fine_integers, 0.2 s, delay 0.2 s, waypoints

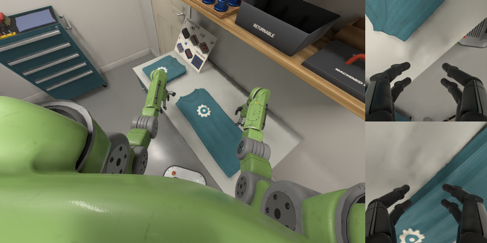R 574 -257 80, -1 0 -100, -100 -10 1, 66, tips 18 -41 146, 18 41 146, -18 40 147, -18 -40 146. L 556 285 82, -1 1 -100, -100 -9 1, 65, tips 18 40 147, 18 -41 147, -18 -40 147, -18 41 147. Base. Camera 95 17 830, 43 12 -90, 27 -96 0
57403,-25721,8024,23207,-21063,-39,6576,1829,-4074,14640,1842,4101,14628,-1842,4049,14652,-1842,-4035,14645,55602,28460,8174,-23239,21132,137,6459,1848,4008,14713,1842,-4051,14689,-1842,-4049,14698,-1842,4079,14692,0,0,0

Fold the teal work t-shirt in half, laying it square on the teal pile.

57770,-24246,7452,24500,-19504,-60,6556,1830,-4059,14641,1842,4140,14630,-1842,4058,14654,-1842,-4044,14646,53610,22796,7554,-24578,19591,98,6516,1848,4034,14714,1842,-4089,14691,-1842,-4087,14700,-1842,4117,14694,-3,-7,2
